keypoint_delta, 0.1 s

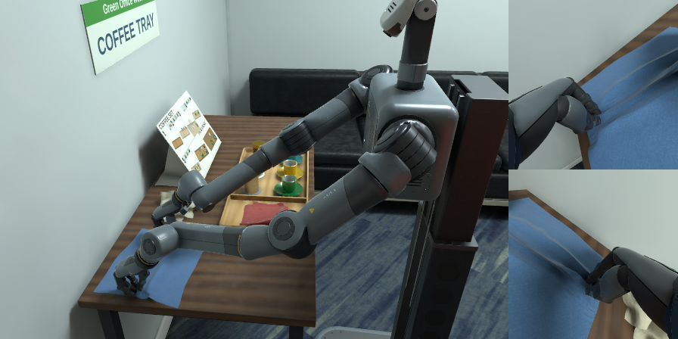R -309 851 1084, -1 100 -4, -99 0 17, 0, tips 16 37 124, 24 52 125, 6 52 124, -13 48 121. L -350 851 858, 1 100 5, 99 0 -17, 0, tips 16 -38 123, 24 -52 125, 6 -51 124, -13 -48 121. Base. Camera 868, -1 49 87, 100 2 0

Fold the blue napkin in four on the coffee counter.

R501499499502499499502500499t502513496i499493497m500497498r500500500 L499497499502499500502500500t501489496i499508497m500501499r500500500 B500500500
